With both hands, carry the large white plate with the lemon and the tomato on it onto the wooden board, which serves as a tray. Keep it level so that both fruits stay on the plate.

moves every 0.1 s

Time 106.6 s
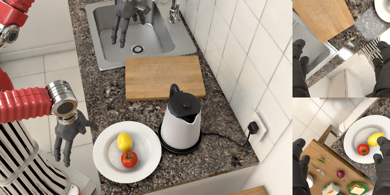C553 R446722371500600500551500586126t518426647i518574647m482574647r482426647e374640338 L485697476500600500450500414126t518574647i518426647m482426647r482574647e418641524

R499499500 L499499500
R499501500 L499501500
R499506500e501509498 L499506500e501509500
R500514501e502518496 L500514501e501517501
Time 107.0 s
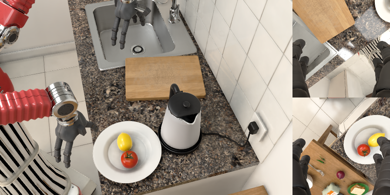C553 R446723371500600500551500586126t518426647i518574647m482574647r482426647e374641338 L485698476500600500449500414126t518574647i518426647m482426647r482574647e419642524

R500521501e503523496 L500521501e502522501
R500524500e503524496 L500524500e502523502
R499523500e503524496 L499523500e502524501
R499519500e502522497 L499519500e501522501
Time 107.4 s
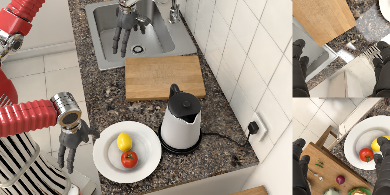C553 R446735371500600500551500586126t518426647i518574647m482574647r482426647e376652336 L485710476500600500450500414126t518574647i518426647m482426647r482574647e419652525

R499519500e502521497 L499519500e501522501
R499519501e502521497 L499519501e502522501
R499520501e502522496 L499520501e502523501
R500518500e502521496 L500519500e502522501
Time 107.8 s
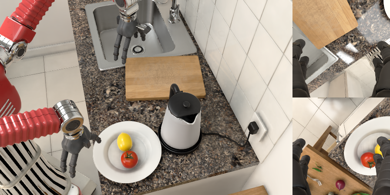C553 R446744371500600500550500586126t518426647i518574647m482574647r482426647e376661334 L485719476500600500450500414126t518574647i518426647m482426647r482574647e420662525

R499518500e502521496 L499518500e502522500
R499517500e501520496 L499517500e501522501
R499515500e501520496 L499515501e501522501
R499508501e500515497 L499508501e500517500
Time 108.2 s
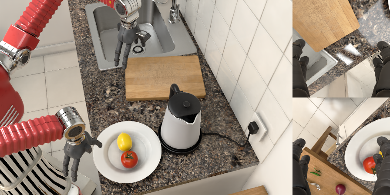C553 R446752371500600500551500586126t518426647i518574647m482574647r482426647e377670333 L485727476500600500450500414126t518574647i518426647m482426647r482574647e420671526

Re500508498 L498502501
hold
hold
hold
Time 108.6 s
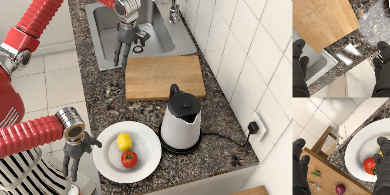C553 R446752371500600500551500586126t518426647i518574647m482574647r482426647e377672332 L485726476500600500450500414126t518574647i518426647m482426647r482574647e420673526

L500500500
Rt500502500i500498500m500498500r500502500 Lt500497500i500503500m500503500r500497500
R499498501501500499500t500506500i500494500m500494500r500506500 L499499499499500500500t500494500i500506500m500506500r500494500
R499499501501501498500t500509500i500491500m500491500r500509500 L499500498498499500500t500491500i500509500m500509500r500491500
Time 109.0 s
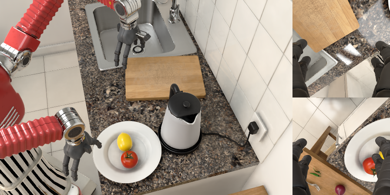C553 R446752371500600501551499586126t518429647i518571647m482571647r482429647e377672332 L485727476500600499450499414126t518571647i518429647m482429647r482571647e420673526

R499499501502502497500t500510500i500490500m500490500r500510500 L500501495497499501500t500490500i500510500m500510500r500490500
R499499501504503495500t500509500i500490500m500490500r500510500 L500501493496499502500t500491500i500510500m500510500r500490500
R499499501506504493500t500507500i500490500m500490500r500510500 L500502490495498502500t500493500i500510500m500510500r500490500
R498500501506505492500t500506500i500489500m500489500r500511500 L500503488494497502500t500495500i500511500m500511500r500489500
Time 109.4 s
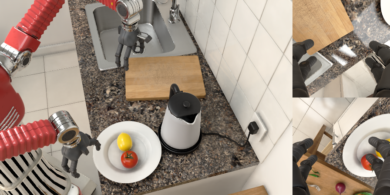C553 R446752372509599507555489583099t518442647i518557647m482557647r482444647e374670328 L485728471497600493452492413099t518558647i518443647m482443647r482557647e421674525

R498500502507506491500t500505500i500489500m500489500r500511500 L501504486492497503500t500495500i500511500m500511500r500489500
R499500503509506489500t500506500i500489500m500489500r500511500 L501504484491496503500t500494500i500511500m500511500r500489500
R498501503510507488500t500507500i500489500m500489500r500511500 L501505482490496503500t500493500i500511500m500511500r500489500
R498501502510507488500t500508500i500489500m500489500r500511500 L501505480490496503500t500492500i500511500m500511500r500489500
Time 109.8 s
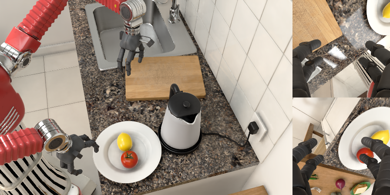C553 R446753373526595518559469575077t518450647i518543647m482543647r482457647e367668321 L486731464493598479458478412078t518550647i518457647m482457647r482543647e424677525

R498501504510507488500t500508500i500489500m500489500r500511500e483486496 L501506481490496504500t500491500i500511500m500511500r500489500
R497501505510507488500t500509500i500489500m500489500r500511500e483474513 L502506481490496504500t500491500i500505500m500505500r500495500
R497501504510507488500t500509500i500495500m500495500r500505500e485470523 L501507481489496503500t500491500i500505500m500505500r500495500
R498501504510507488500t500509500i500495500m500495500r500505500e489475525 L500507481490496503500t500491500
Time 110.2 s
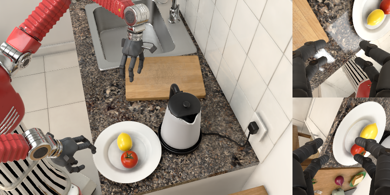C553 R446754375546585528559448562056t518461647i518533647m482533647r482467647e360659325 L487734454489593464465463414058t518539647i518465647m482465647r482535647e427680525

R499502503510508487500t500509500e493479526 L501508480490496503500t500495500
R499502503510507487500t500505500 L502508480490496503500t500499500
R498501504510507487500t500505500e500491520 L501509479490496503500t500498500
R498501504510507488500t500504499i500493498m500493498r500507498e503499508 L501509480490496503500
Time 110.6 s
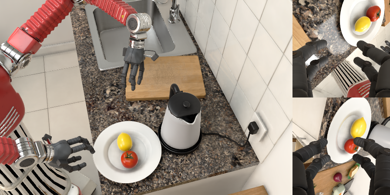C553 R446755377564570533553429546046t518469647i518530647m482530647r482470647e358652335 L487738445487586451472449418053t518535647i518466647m482466647r482534647e430684524

R499503503510508487500t500502500i500499500m500499500r500501500e507506498 L501510479490496504500
R499504504510508487500t500501500 L501513478490496504500
R500504504510507488500e513516486 L501515478490497503500
R499503505510507488500i500501500m500501500r500499500e515523478 L501516479490497503500
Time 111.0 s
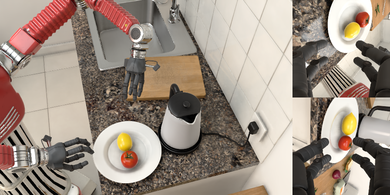C553 R446756378577554534545416531043t518470647i518529647m482529647r482471647e362656332 L488743436486578440478438425052t518534647i518466647m482466647r482534647e433688523

R499504503509507488500e516529476 L501519478491496503500
R499504503509507488500e516532475 L500521480491496503500
R499504504508506490500e514534474 L500521485492497502500
R499503503506505492500e511533476 L500520489493497502500
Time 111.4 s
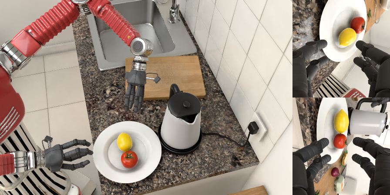C553 R447758380589534531531406514043t518470647i518529647m482529647r482471647e368669322 L489753427486569429486427433052t518534647i518466647m482466647r482534647e437694522

R499503502505503493500 L499518492495498502500
R500503501504502494500e507525485 L499515494496498501500
R500502501503502496500e505520488 L499510497497499500500
Re501512490 L498506499
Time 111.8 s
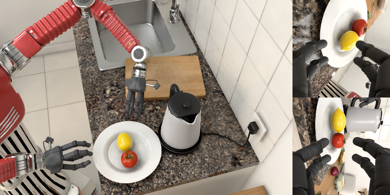C553 R447759380592526529525403508043t518470647i518529647m482529647r482471647e371680315 L489759424486565425488424436052t518534647i518466647m482466647r482534647e438698522

L499501500499500500500
hold
L499499501
hold
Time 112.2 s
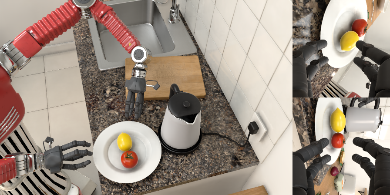C553 R447759380592526530525403508043t518470647i518529647m482529647r482471647e371681314 L488760424486564425488423437052t518534647i518466647m482466647r482534647e439699522

hold
hold
R499498501 L499497500
hold
hold
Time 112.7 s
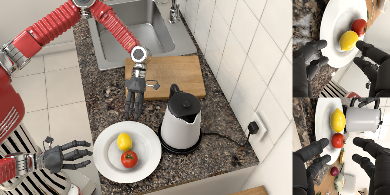C553 R447759380592526530525403508043t518470647i518529647m482529647r482471647e371681314 L488759424486564425488423437052t518534647i518466647m482466647r482534647e438698522

R499498500 L499499501
hold
Rt500501500i500499500m500499500r500501500 Lt500499500i500501500m500501500r500499500
R499504501t500505500i500495500m500495500r500505500e502510495 L499504502t500495500i500505500m500505500r500495500
R499512502t500508500i500492500m500492500r500508500e505523490 L499511503t500492500i500508500m500508500r500492500
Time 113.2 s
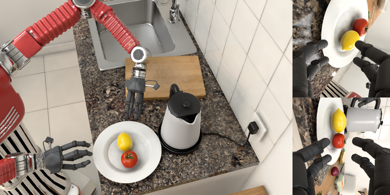C553 R446761380592526530525403508037t518473647i518527647m482527647r482473647e372682313 L488761425486564425488423437046t518531647i518469647m482469647r482531647e438699522

R500518501t500510500i500490500m500490500r500510500e506533487 L500517503t500490500i500510500m500510500r500489500
R500520501t500506500i500495500m500495500r500505500e504536484 L500519502t500494500i500506500m500506500r500494500
R498519500t500505500i500495500m500495500r500505500e502535486 L500518502t500495500i500506500m500506500r500494500
R498515500t500505499i500492498m500492498r500508498e499531486 L500515502t500494498i500507498m500507498r500493498
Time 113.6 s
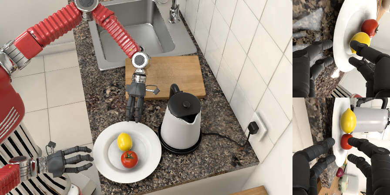C553 R446769380592526529525403508022t518481647i518520647m482520647r482480647e373696307 L488769425486564425488423437031t518523647i518476647m482476647r482523647e440702522

R499511500t500501500i500499500m500499500r500501500e498525489 L500510502t500499500i500501500m500501500r500499500
R499507500i500499500m500499500r500501500e498518492 L499506502t500499500i500501500m500501500r500499500
R501503501e499512496 L499503500t500501501i500499501m500499501r500501501
R504501502e499511497 L498501496
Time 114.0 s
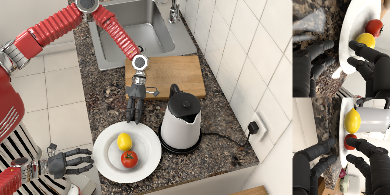C553 R447773380592526529525403508018t518483647i518517646m482517646r482483646e372704303 L488773426486564425488423437026t518521647i518479647m482479647r482521647e440703521

R508500503e500514498 L498500491
R511498504e499515496 L497498487
R511499504 L496499486
R510499504 L497499488
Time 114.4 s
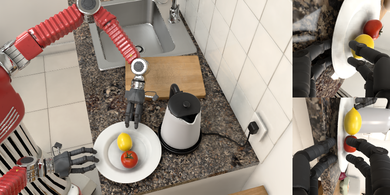C553 R452773382592526530525403508018t518483647i518517646m482517646r482483646e373710302 L487773420486564425488423437026t518521647i518479647m482479647r482521647e442702518

R508498503 L498498492
hold
hold
hold
Rt500501500 Lt500498500i500501500m500501500r500498500
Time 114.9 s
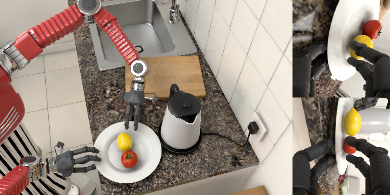C553 R453773382592526530525403508018t518483647i518517646m482517646r482483646e373710303 L487773419486564425488423437026t518521647i518479647m482479647r482521647e443702517

Rt500505500i500496500m500496500r500504500 Lt500495500i500505500m500505500r500495500
Ri500495500m500495500r500505500 Lt500494500i500506500m500506500r500494500
Rt500505500i500495500m500495500r500505500 Lt500494500i500506500m500506500r500494500
Rt500500499i500495500m500495500r500499500 Lt500494499i500501499m500500499r500494499
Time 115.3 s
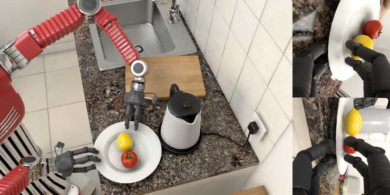C553 R453773382592526530525404508010t518486647i518512647m482512647r482486647e373710303 L487773419486564425488423437015t518514647i518483648m482483648r482514647e443702517

Ri500495500m500495500 Lt500494500r500494500
Ri500495500m500495500 Lt500495500r500494500
Ri500495500m500495500 Lt500495500r500495500
Rt500503499i500497498m500497498r500505498 Lt500495500i500501500r500494500
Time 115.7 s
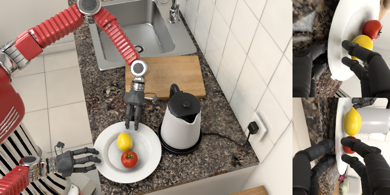C553 R453773382592526530525403508006t518484647i518506647m482506647r482484647e373710303 L487773418486564425488423437010t518507647i518481647m482481647r482508647e443702517

Rt500514495i500483491m500483491r500520492 Lt500496498i500507498m500507498r500494497
Rt500523489i500472481m500472481r500533482 Lt500489494i500520492m500520493r500483491
R499498501t500525486i500470478m500470478r500536478 Lt500482488i500532483m500532484r500472481
Rm500472480 Lt500480486i500535478m500534479r500470477
